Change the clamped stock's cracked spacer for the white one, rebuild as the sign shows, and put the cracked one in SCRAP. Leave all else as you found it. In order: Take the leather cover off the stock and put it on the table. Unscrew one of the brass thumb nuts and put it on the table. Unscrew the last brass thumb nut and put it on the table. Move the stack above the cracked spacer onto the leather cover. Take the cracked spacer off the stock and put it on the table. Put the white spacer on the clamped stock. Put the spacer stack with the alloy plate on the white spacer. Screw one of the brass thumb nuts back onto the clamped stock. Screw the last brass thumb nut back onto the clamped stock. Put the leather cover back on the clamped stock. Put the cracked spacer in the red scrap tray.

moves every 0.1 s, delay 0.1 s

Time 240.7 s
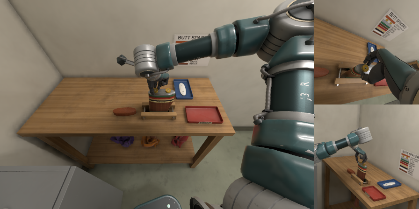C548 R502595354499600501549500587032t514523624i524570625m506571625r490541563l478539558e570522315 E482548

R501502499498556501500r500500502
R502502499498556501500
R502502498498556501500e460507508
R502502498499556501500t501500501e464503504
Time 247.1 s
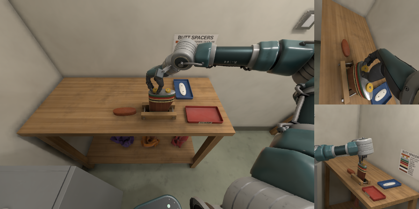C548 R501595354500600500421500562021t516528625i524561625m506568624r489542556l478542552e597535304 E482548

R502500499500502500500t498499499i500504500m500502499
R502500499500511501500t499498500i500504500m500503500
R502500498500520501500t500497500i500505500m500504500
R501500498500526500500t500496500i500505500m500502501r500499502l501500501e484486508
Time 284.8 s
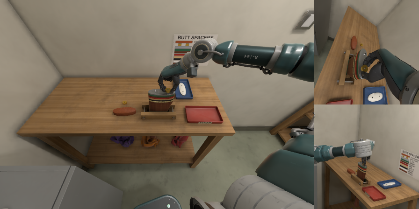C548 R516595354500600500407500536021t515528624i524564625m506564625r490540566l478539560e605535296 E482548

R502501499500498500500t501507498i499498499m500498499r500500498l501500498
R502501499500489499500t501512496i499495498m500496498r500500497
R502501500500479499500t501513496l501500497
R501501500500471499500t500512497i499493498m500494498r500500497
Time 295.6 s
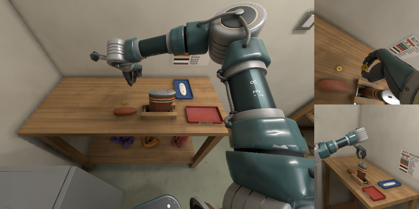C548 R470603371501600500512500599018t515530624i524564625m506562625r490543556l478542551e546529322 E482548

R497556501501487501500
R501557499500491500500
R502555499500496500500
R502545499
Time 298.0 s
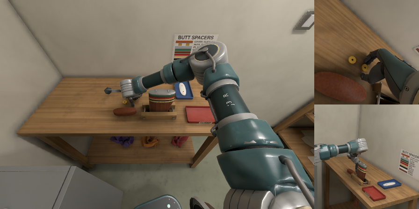C548 R469636372500600500498500600040t515520625i524575626m506576625r490540562l479540558e543548326 E482548

R502467498t501512498i499495499m500495499r500501501l500500499
R502469499t501517497i499494499m500493499r500500497
R502481499t500499500i500500501m500500501r500500501l500500501
R502494499t499492501i500502501m500500501l500500502
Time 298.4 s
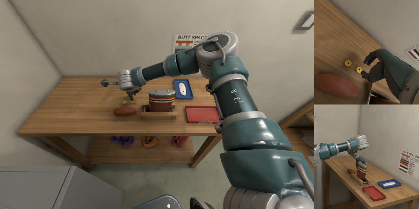C548 R469623372500600500499500600023t516532623i523569625m506570625r490540564l479539558e545541325 E482548

Rr500500502
Ri500501500r500500501
hold
Rt500496501i500505501m500502500r500500501
Rt500486502i500516502m500511501r500499513l501498505
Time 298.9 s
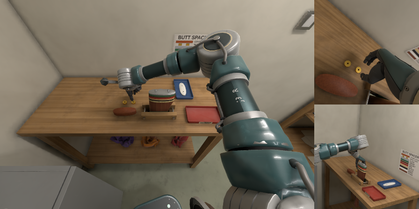C548 R469623372500600500498500600035t515522624i523572626m506572626r490540566l478539560e546540325 E482548

Rt501479501i498523500m499523501r498511539l501500525
Rt500472498i498527497m498527500r497540553l497524545
Rt500479497i498519497m498520500r496565540l492559539
Rt500487497m498514498r499556516l492562517
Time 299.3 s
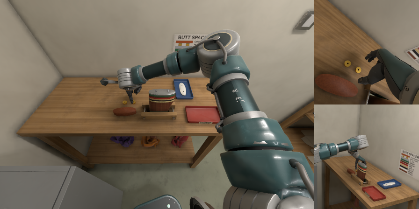C548 R469623372500600500498500600078t515501626i522595626m506593627r488550606l479540587e546540325 E482548

Rm499507499r501525502l497538498
Rr501510498l500515493
R501499499t500507501i500494501m500498500r500500499l500497501
R501489499t500513502i500489501m500492500r500495499l500491504
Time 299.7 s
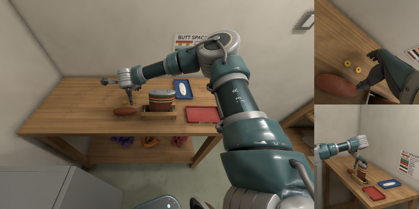C548 R469623372500600500498500600096t515488623i521605624m504606626r488604622l473599605e546540325 E482548

R502475499500499501500t500517502i500486501m500489500r500489500l500488504
R503461498500498502500t500514500i500488500m500489500r500489500l500494501
R505452498501498502500t500510500i500489500m500488500r500489500l500496500e506478494
R508448496500498502500t500503500i500496500m500488500r500489500l500498500e509476492
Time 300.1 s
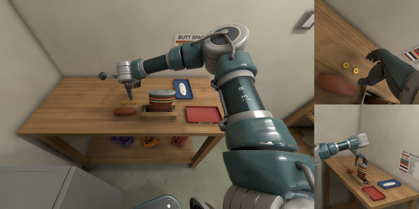C548 R469614372499600500497500600073t515505625i521591626m504595625r488594622l473586610e549536324 E482548

R513449494500497502500t500504500i500495500m500490500r500496500
R523455489m500495500r500495500
R533462485500498501500t500502500i500499500m500501500
R541476481500497502500t500507500i500496500m500499500
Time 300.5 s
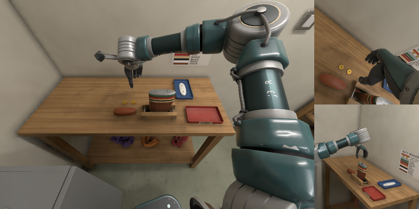C548 R474593370496600500494499600058t515511625i521583626m504583626r488585622l473585609e559525319 E482548

R547489479500497502500t500501500i500499500
R550497478499498502500t500505500i500496500m500497500
R550500478499498502500t500497500i500501500m500499500e544508480
R547507478500498501500
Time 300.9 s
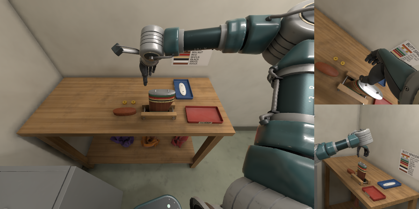C548 R495586360493600500490500599051t515515625i521580626m504582626r488582622l473585609e586526308 E482548

R543513480500498501500
R529524487
R513533495
R502537499
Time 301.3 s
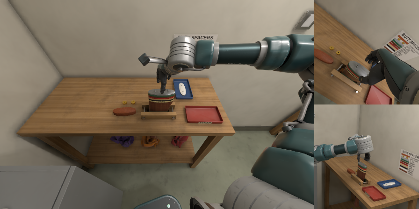C548 R509591354491600500487499599055t515512625i521582626m504582626r488582622l473585609e597532303 E482548

R500535500
R501528499e489506511
R502521498
R501512498
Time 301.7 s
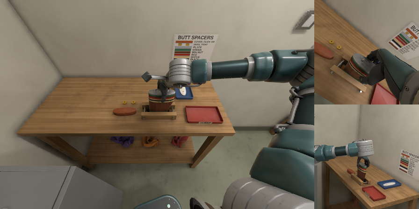C548 R509605353492600499487500599055t515512625i521582626m504582626r488582622l473585609e597537305 E482548

hold
hold
hold
R503499500
R503499501t500503500i500497500m500497500r500497500l500499500
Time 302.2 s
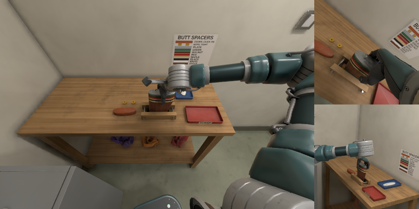C548 R509608353491600499487500599055t515512625i521582626m504582626r488582622l473585609e596538305 E482548

Rt500505500i500495500m500495500r500495500l500496500
R502500500i500495500m500495500r500495500
Rt500504500i500495500m500495500r500495500l500497500
Rt500504500i500495500m500494500r500495500l500497500
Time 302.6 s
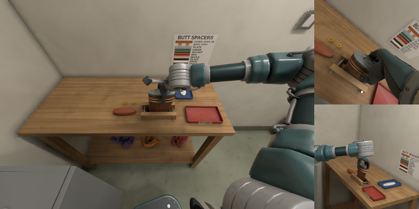C548 R510608354491600499487500599045t515516625i521577626m504576626r488577622l473580610e596538305 E482548

Rt500504500i500499500m500494500r500494500l500497500
Rt500504500m500494500r500494500l500497500
Rt500505500m500500499r500494500l500497500
Rt500504499i500496499m500498499l500493500
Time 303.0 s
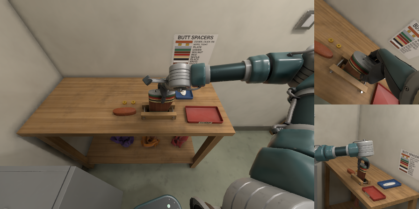C548 R510608354491600499488500599040t515519625i521576626m504573626r488571622l473577610e596538305 E482548

Rt500511498i500493499m500495498r500498499l500493500
Rt501517496i500489498m500492498r500496499
Rt501518496
Rt501519495i500489498m500492498r500497499l500498500
R501500497r500497499
R501501496t501518496
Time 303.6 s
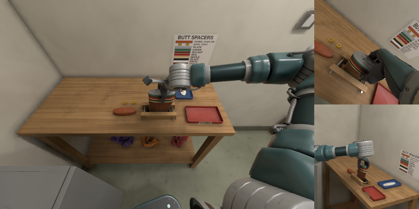C548 R510608354491600499487500599037t515522624i521574625m504572625r487569622l473569610e596538305 E482548

R501501498i499489498
R501501499
R501501500
R502501501
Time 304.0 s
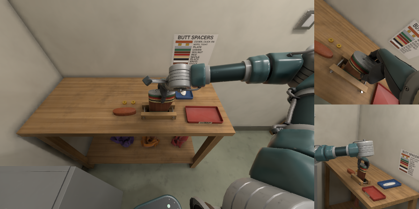C548 R509608353491600500487499599037t515522624i521574625m503572626r487569622l473569610e596538305 E482548

R502501501
R502501501
hold
hold
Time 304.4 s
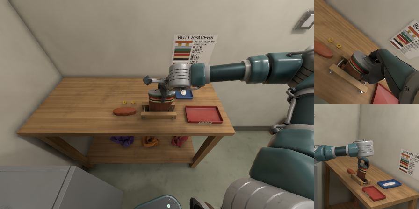C548 R510608354491600499487500599037t516521624i521574625m503571625r487568621l473569610e596538305 E482548

R501497499
R502492499
R502483498t499519495
R502475498
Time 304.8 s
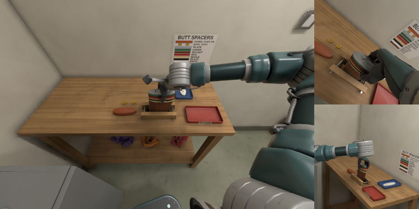C548 R510607354491600499487500599037t516521624i521574625m503571625r487568621l473569610e597537305 E482548

R501471498
R502472499
R502483499
hold
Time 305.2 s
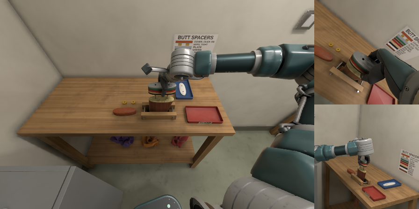C548 R510596354491600499487500599037t515521624i521574625m503572625r487569621l473569610e598534303 E482548

hold
hold
hold
R499487499e491490504
R494477499500499500500e487484505
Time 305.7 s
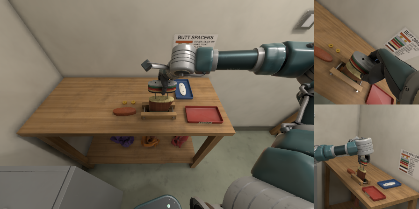C548 R510594354491600499487500599037t515521624i521574625m503572625r487569621l473569610e598534302 E482548

R476479498e472481515
R457490498500499500500e456480525
R446497498500499500500
R446499498500498501500
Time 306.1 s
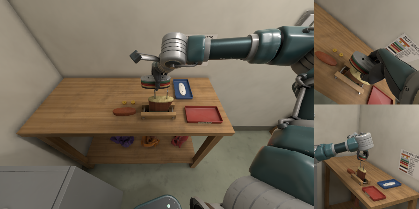C548 R496587354492600499486500599037t515521624i521574625m503572625r487569621l473569610e583525309 E482548

R448501497
R449503497500499501500
R451512497500499501500e443500518
R456524497500499501500e446507516
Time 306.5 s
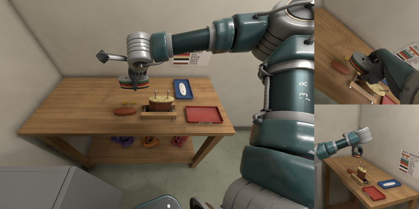C548 R473588353491600499484500599037t515521624i521574625m503572625r487569621l473569610e562522317 E482548

R466536498500499501500
R477545499500499501500
R488551499500499501500
R495551499
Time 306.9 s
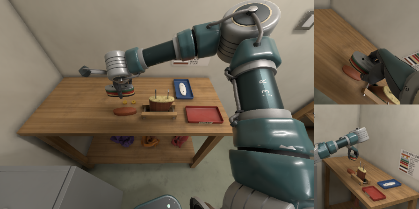C548 R461601353491600499483500599037t515521624i521574625m503572625r487569621l473569610e551527321 E482548

R499544499500499500500
R501533499
R502518499
R502506498
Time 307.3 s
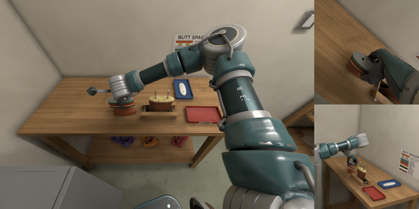C548 R459621353491600498482500598037t515521624i521574625m503572625r487569621l473569610e546539325 E482548

hold
hold
R501513499
R501525499e488517504
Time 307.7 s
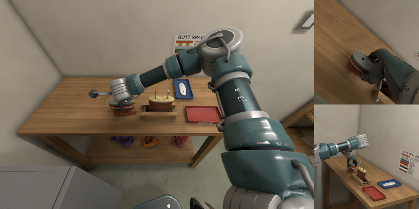C548 R459622353491600499481500598037t515521624i521574625m503572625r487569621l473569610e546540325 E482548

R501525499e487515503
R501514499
hold
R502505498i500491499m501495500
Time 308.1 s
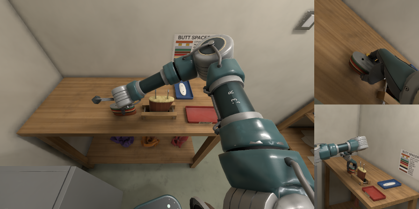C548 R458630353491600499482499598037t515520624i521573625m503571624r487568621l473569610e544543326 E482548

hold
hold
R502505498t500515497i500493499m501496500r500499500
Rt500505499i500498499m500499500
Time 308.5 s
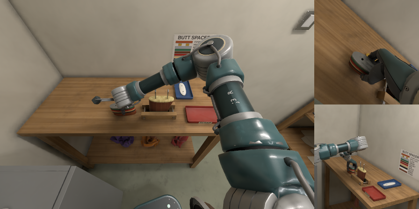C548 R458630354491600500482498598037t515520624i521573626m504571624r487568621l473569610e543543326 E482548

R502505498499500501500t500499500i500501500m500501500r500501500l500501500
Rt500499500i500502500r500502500l500502500
Rt500499500i500503500m500503501r500503500l500503500
Rt500499500i500503500m500504501r500503500l500503500
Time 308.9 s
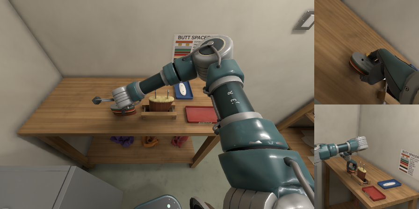C548 R458630354490600500482498598040t515517624i521574626m504570623r487570621l473570610e544544326 E482548

Rt500496500i500505500m500508502r500507500l500507500
Rt500494500i500506500m500513503r500511500l500511500
Rt500496500i500504500m500515503
Rm501516503l500507499
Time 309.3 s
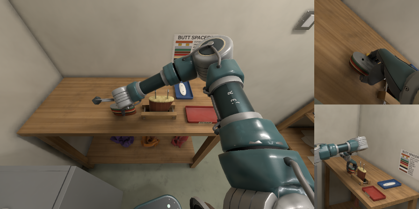C548 R458630353490600500482498598047t515514625i521579625m504572623r487577621l472577610e544544326 E482548

Rm501506501
R502500498m500498500
R502497498m500495500
R502486499500500499500
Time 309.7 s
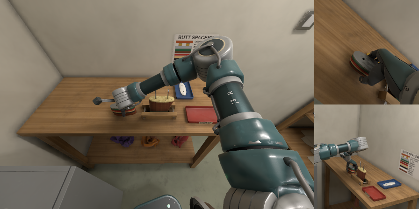C548 R458631353490600499482499598057t515512624i521581625m504585626r487582621l472584609e544544326 E482548

R502473499i500501500
R501458499500500499500
R502449499500501498500
R504445499501501498500
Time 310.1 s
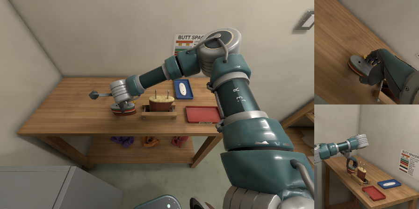C548 R458617353492600499482500598055t515512624i521582625m504582626r487582621l472584609e546534324 E482548

R508446499501501498500
R517449499
R526453499500501498500e519477489
R538464500500501498500e527483488
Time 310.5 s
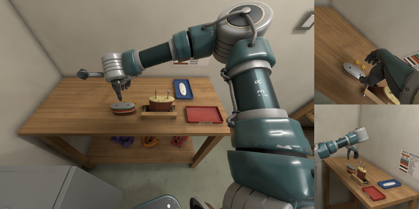C548 R463595353494600500483499599055t515512624i521582625m504582626r487582621l472584609e555522319 E482548

R547475500500501498500e535491488
R554488501500501498500
R556496501501501498500
R557501501501501498500
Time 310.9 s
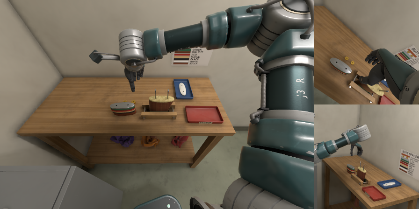C548 R480585353496600500485500599055t515512624i521582625m504582626r487582621l472584609e569520314 E482548

R556502500500501498500
R551509500500501498500e534513486
R544518500500501498500e526514489
R527528500500501499500e512515498
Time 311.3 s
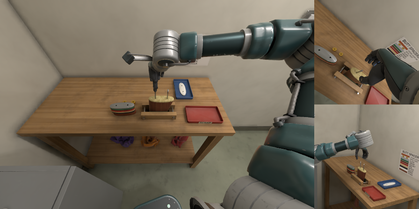C548 R503587353499600500486500599055t515512624i521582625m504582626r487582621l472584609e589526306 E482548

R510535500e498514508
R501538500e490512513
R500535499
R501529498
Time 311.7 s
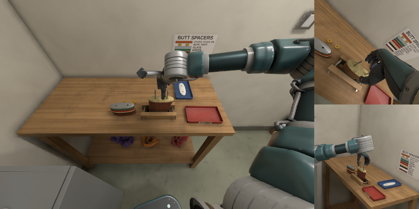C548 R509601354500600500487500599055t515512624i521582625m504582626r487582621l472584609e593532306 E482548

R502521499
R502512499
hold
hold
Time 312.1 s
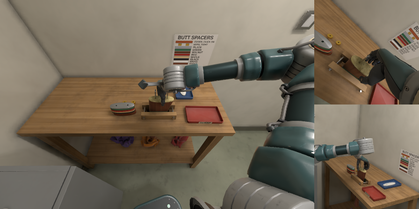C548 R509610353500600500487500599055t515512624i521582625m504582626r487582621l472584609e592536308 E482548

hold
Rt500505500i500495500m500494500r500495500l500493500
hold
Rt500505500i500495500m500494500r500495500l500493500
Rt500504500i500495500m500494500r500495500l500494500
